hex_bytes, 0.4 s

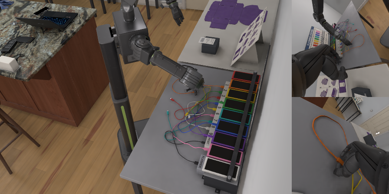R 175 1371 1357, 13 99 2, -14 -1 99, 13, tips 14 21 90, 14 57 92, 5 37 62, -8 34 55, -18 33 50. L 112 1054 1706, 35 94 2, -5 0 100, 15, tips 14 -20 91, 14 -59 92, 6 -37 62, -8 -34 56, -17 -33 50. Base. Camera 1370, -8 71 70, 99 11 0

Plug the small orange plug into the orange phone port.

7FE7FE7FC8107F67E1EE07FF8417FF80E79A7F48008008008008008008008008007FE804802800800800D00800800800800800800800800800800800800800800800800800800
